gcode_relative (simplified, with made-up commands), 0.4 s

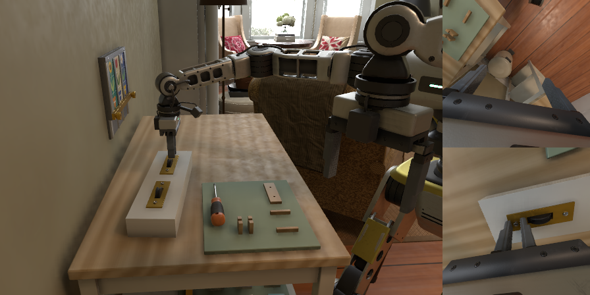R 440 -583 71, 0 0 -100, 59 81 0, 17. L 463 51 249, 0 0 -100, 0 100 0, 110. Base. Camera 878 272 483, -54 -75 -39, -81 59 0

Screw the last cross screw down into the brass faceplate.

T1 G91 G1 X0.4 Y0.1 Z0.0 A0.0 B-0.1 C0.7 S0.0
